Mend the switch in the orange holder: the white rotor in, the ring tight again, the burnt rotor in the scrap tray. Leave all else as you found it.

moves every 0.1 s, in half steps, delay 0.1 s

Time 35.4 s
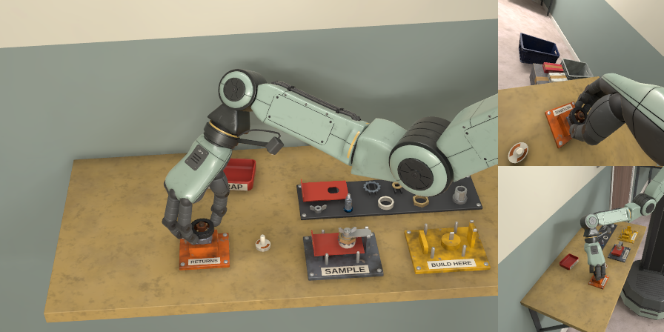C540 R466762525499600501425500434037t520528648i531584650m508585650r487552568e558705501

R498498501499474498500
R500498500499478498500
R500498500500480500500
R500498500500480500500t498509498i499497499
R500498500502480499500t498507499i499498499m500495499
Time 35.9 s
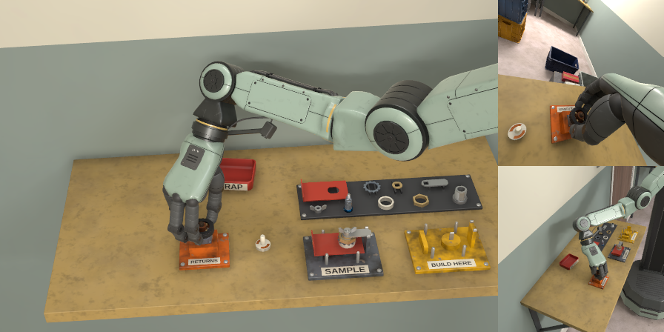C540 R466762525500600500448500415037t520528648i531584650m508585650r487552568e548691508

R498498501502480499500
R500498500500480500500t498509499
R500498500500488500500t499510498i500496499m500494498
R500498500t499511498m500493498
Rt499509498i500497500m500494498
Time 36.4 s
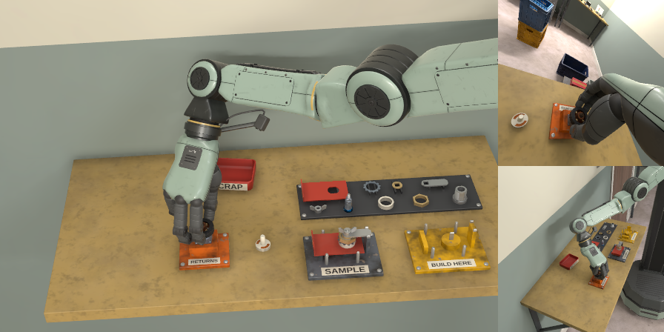C540 R466762525500600500461500408037t519528649i531584649m508585650r487552568e543680511

Rt499507499i499498500m500495499
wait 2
Rt499504499i500499500m500497499
Rt500501500i501500500m500499500
R500498500500502500500t500499500m500501500
R500500500500504500500i500501500
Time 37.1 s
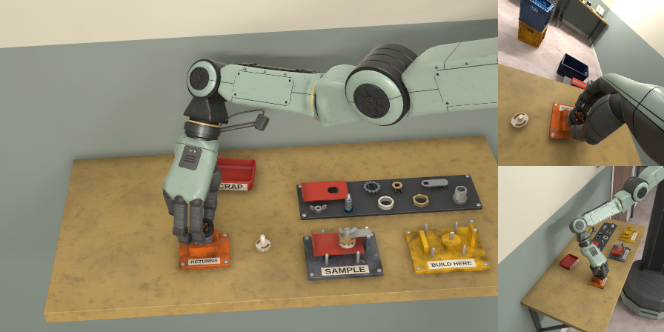C540 R466762525500600500461500408040t519527649i531585650m508586650r487552568e543681510

R500500500500512500500t500499500m500501500
R500500500500522500500t500499500i499502500m500501500
R502502499500526500500t500495500i500505500m500504500
R502500499500526500500i500506500r500498505
R500500500500524500500i500504500r500499506
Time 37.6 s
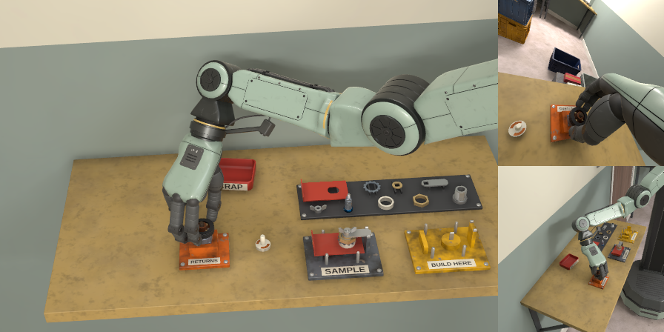C540 R466762525500600500444500417048t519523649i531590650m508590650r487551568e551694506

R500500500500524500500i500501500r500499506
R500500500500528500500r500499506
R500502500500540500500r500499506
R500500500500552500500r500499505
R502500499500558500500
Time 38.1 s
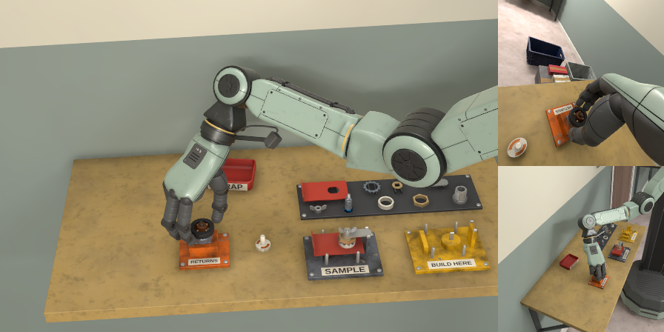C540 R466762525500600500422500437051t519521649i531591650m508591650r487549578e557704502

R500500497501564502500r500499501
R499500498501568502500
R500500500500568500500
R500502500500566500500
R499502498500564500500
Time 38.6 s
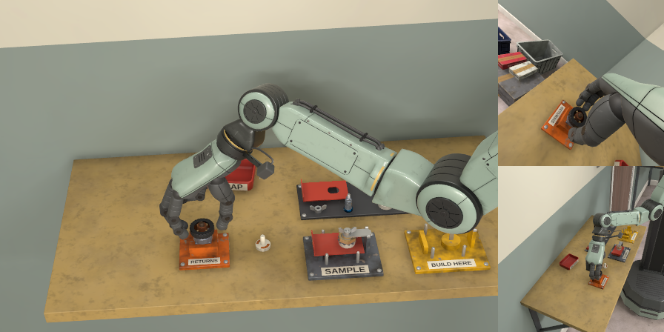C540 R466762525500600500400500494051t519521649i531591650m508591650r487548580e569718491

R499500498502564499500
R500500500502564499500
R500500500502564499500
R500502497502564499500
R499502498502564499500
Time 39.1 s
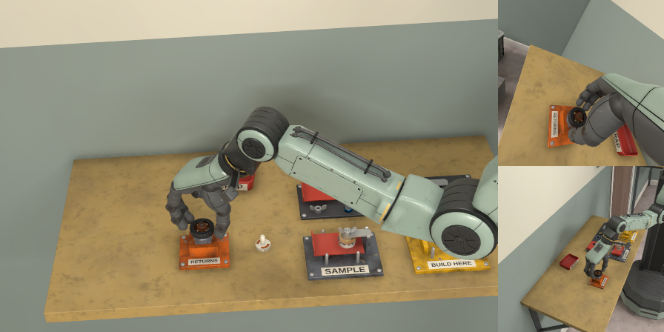C540 R467762525500600500415500553051t519521649i531591650m508591650r487548580e572722481

R499502498500566500500
R499500498500566500500
R500502500500568497500
R498500501500570497500
R499500498500574497500
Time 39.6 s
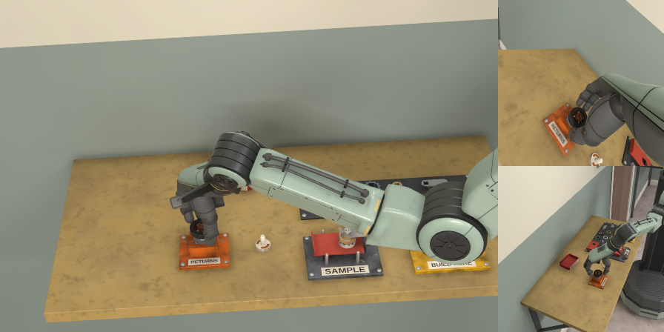C540 R466762525499600499470500595051t519521649i531591650m508591650r487548580e563718476

R499500498500574497500
R500500500500570497500
R500500500500566497500
R500500500499554498500
R500498500499542498500
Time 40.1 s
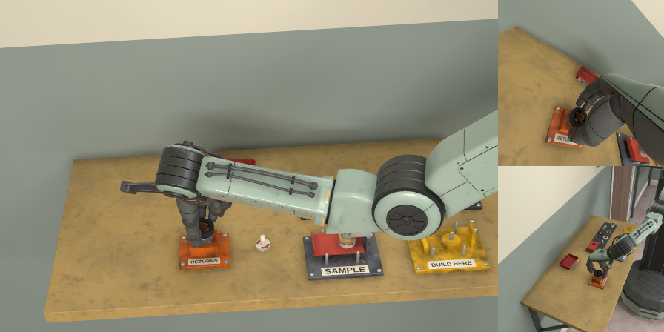C540 R466762525499600500528500596051t519521649i531591650m508591650r487548580e548706476

R502498499499538498500
R500498500499538498500
R500500500500530500500
R500498500500516500500
hold
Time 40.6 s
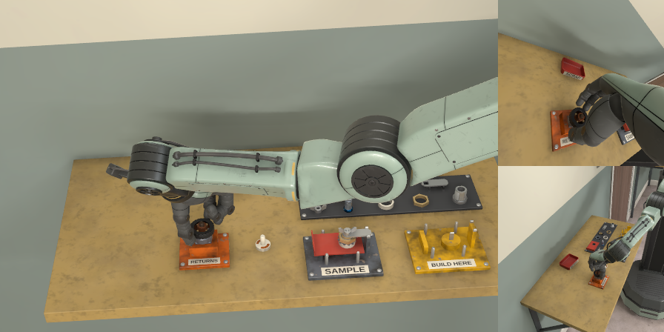C540 R466762525500600500558500582051t519521649i531591650m508591650r487548580e535689479

hold
hold
Rt500503500i500498500m500497500
R500500500500498500500t500507500i500494500m500493500
R500500500500496500500t500510500i500491500m500490500
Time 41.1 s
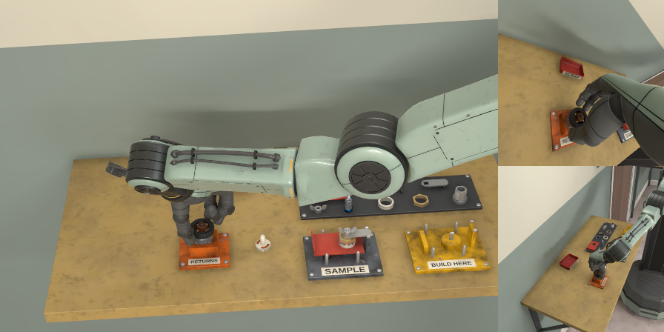C540 R466762525500600500558500582048t519522649i531590650m508589650r487548580e535688479

R502500499500494500500t500511500i500489500m500494500
R500500500500482500500t500498499i500495500m500499499
R500502500500468500500t500504499i499500500m500497499
R500502500500460500500t501509498i499499499m500494498r500500498
R500500500500458500500t501515497i499496499m500493498r500500496
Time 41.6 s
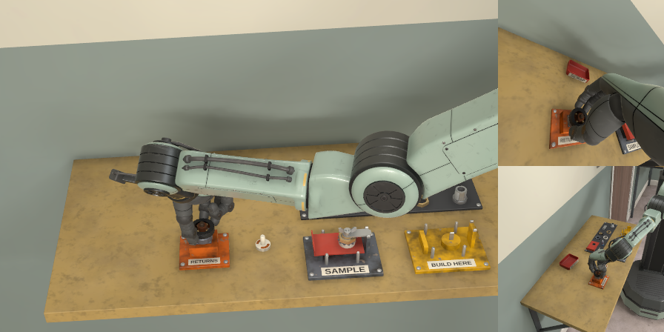C540 R466762525500600500542500591039t520525649i531583650m508584650r487548580e540696478

R502500499500454500500t501515497
R500500500501444502500t500515497i500495499m499493498r500500496
R501500502501436502500r500500497
R503500500501432502500t499513498m500492498r500500497
R501500502500430500500r500501497
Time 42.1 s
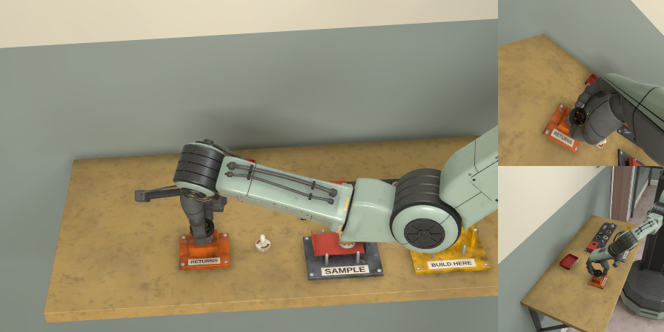C540 R466762525500600500491500600037t521527649i531583650m508583650r487548574e555712475

R500500500500428500500
R500500500498430501500t499514497i499495499r500501497
R500500500498432501500
R501500502498434501500r500501497
R501500502498436501500
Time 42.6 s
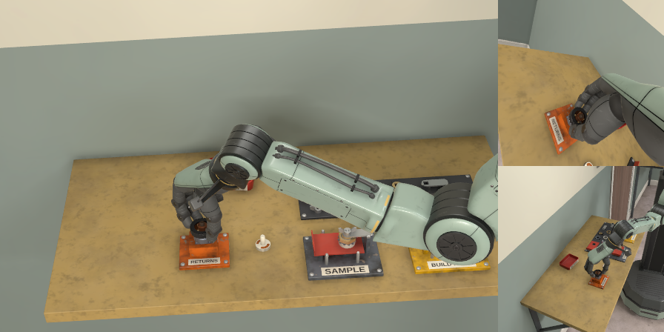C540 R466762525501600500432500573037t520527649i531583650m508583650r487550570e569721478

R501500502498436501500
R500500500498434501500r500502499
R500500500498434501500
R500500500498436501500
R498500501497436500500
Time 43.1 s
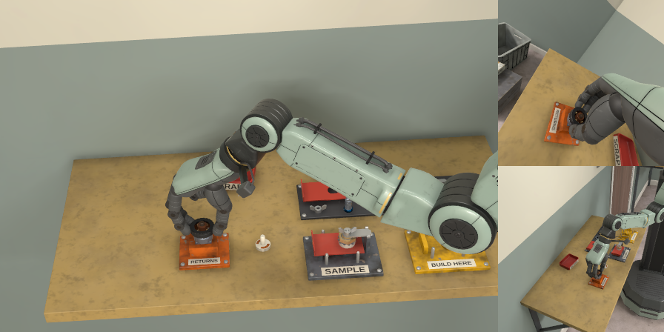C540 R467762525500600501402500520037t520528649i531583650m508584650r487552567e573722484

R498500501497434500500
R501500502497432500500
R501500502497432500500
R500498500499432498500t498513497
R500498500499436498500
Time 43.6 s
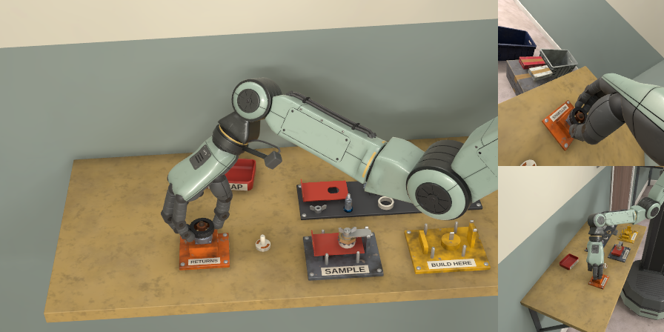C540 R466762525499600501412500452037t520528649i531583650m508584650r487552567e563711497

R500500503499438498500
R501498502499446498500
R500498500499462498500
R498500501499474498500
R500498500499480498500
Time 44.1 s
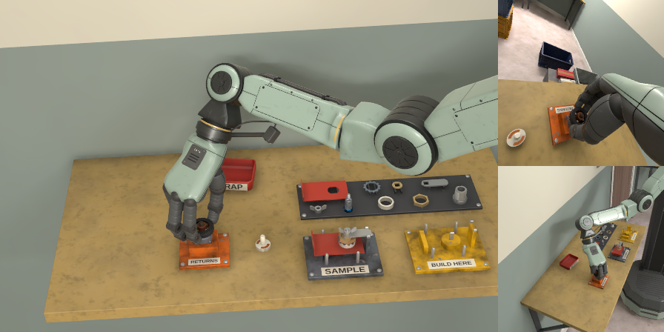C540 R466762525499600501439500421037t520528649i531583650m508584650r487552567e554699504

R501498502499480498500
R500500500499478498500
R500500500500478497500
R498498501500480497500
R500498500499482498500
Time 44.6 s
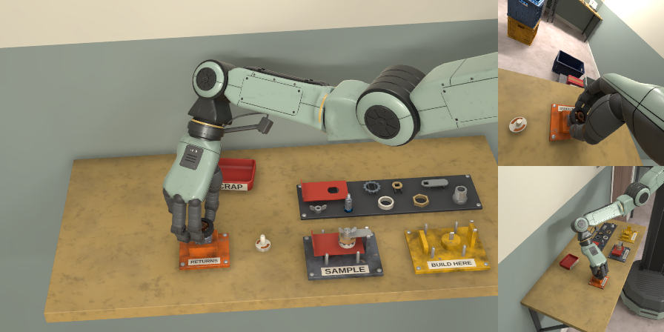C540 R466762525500600500458500409037t519528649i531583650m508584650r487552567e545684509

hold
hold
hold
Rt499508498i499496499m500495498
Rt500502500i500499500m500499500
R501498502502502499500t500499500i500501500m500501500
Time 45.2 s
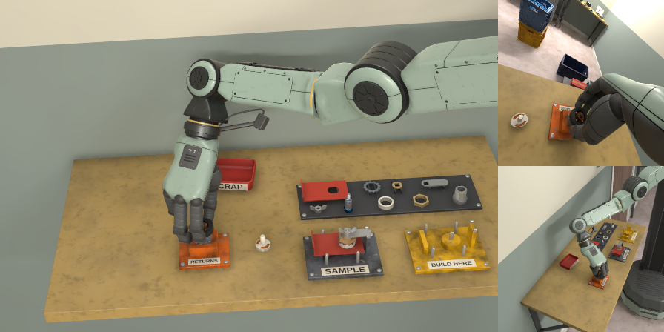C540 R466762525500600500461500408038t519527649i531584650m508584650r487552567e542679511

R501498502502504499500
R500500500500512500500t500499500i500501500
R500502500500522500500i500501500m500501500
R502502499500526500500t500496500i500504500m500503500
R502500499500526500500t500495500i499507500m500507500r500498504
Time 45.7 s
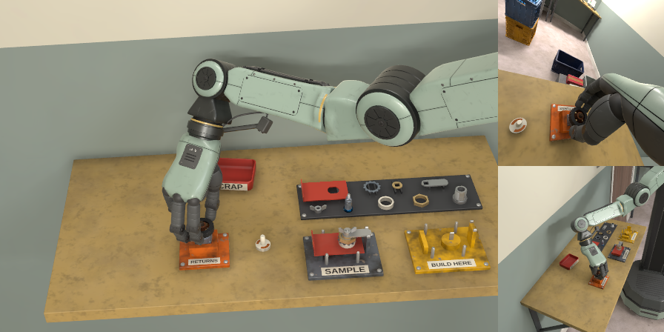C540 R466762525500600500450500413041t519526649i531586650m508586651r487552567e547688508

R500500500500526500500m500505499r500497507
R500502500500526500500t500498500i500502500r500497508
R500500500500530500500m500500499r500499507
R500500500500542500500r500499505
R502500499500552500500
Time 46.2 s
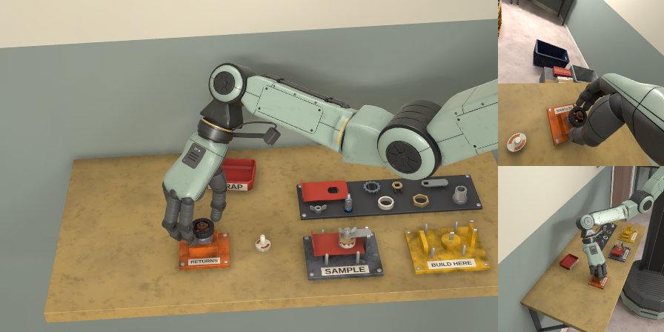C540 R466762525501600500425500434051t519521649i531591650m508591650r487549578e557704502

R500500497501558502500r500500502
R499500498501564502500
R499500498500568500500
R500500500500568500500
R500502500500566500500
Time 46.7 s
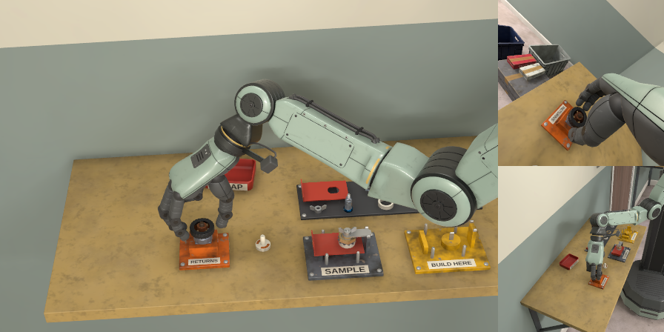C540 R466762525500600500401500483051t519521649i531591650m508591650r487549579e567716493

R502502499500564500500
R500500497502564499500
R499500498502564499500
R497500500503564500500
R500502500502564499500
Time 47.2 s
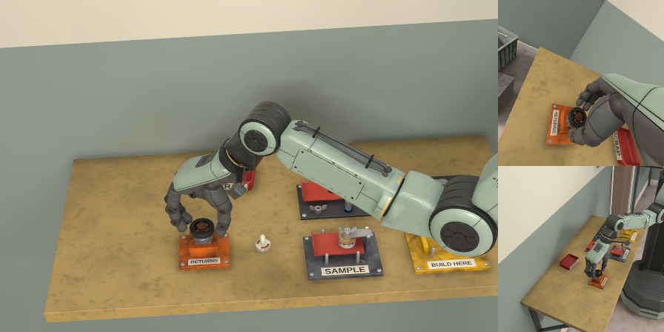C540 R466761525500600499410500543051t519521649i531591650m508591650r487549579e572722483

R500502500502564499500
R499500498502566499500
R499502498500566497500
R500502500499566498500
R500500500502570499500
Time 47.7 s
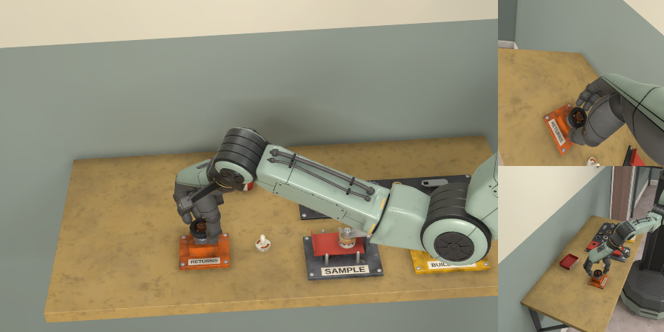C540 R466762525499600500452500588051t519521649i531591650m508591650r487549579e567721477

R500500500500574497500
R499500498500574497500
R499500498500570497500
R499498498500564497500
R500498500499554498500
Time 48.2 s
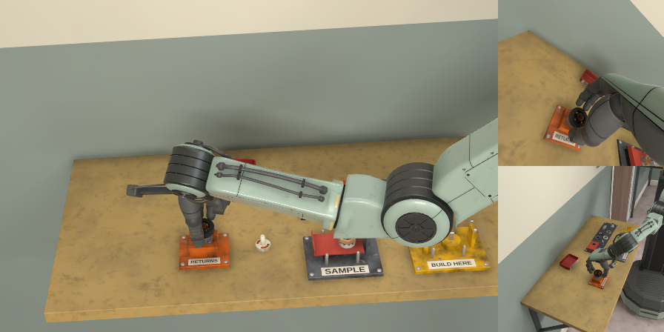C540 R466762525499600500518500598051t519521649i531591650m508591650r487549579e552709476

R500498500499544498500
R500500500499538498500
R500498500500538500500
R500498500500528500500
R500498500499512498500
